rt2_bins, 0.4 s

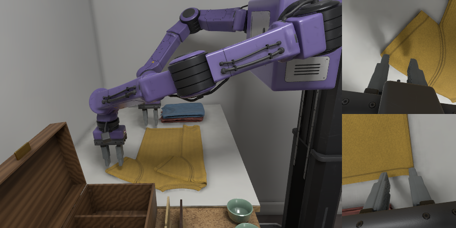R 522 -209 841, 0 0 -100, 100 -1 0, 34. L 610 114 841, 0 0 -100, -100 1 0, 34. Base. Camera 364 848 1289, 6 -93 -36, -100 -4 -5

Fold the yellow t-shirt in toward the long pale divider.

0 128 131 119 128 128 128 162 130 128 119 128 128 128 163 128 128 128
